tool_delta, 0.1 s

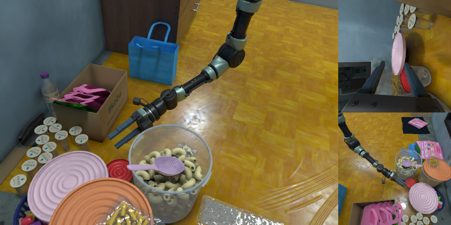R -139 645 529, -74 29 -61, 22 96 18, 56. Camera 800, 5 69 73, 100 -7 0

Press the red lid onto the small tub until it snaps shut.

R505486487499500500500
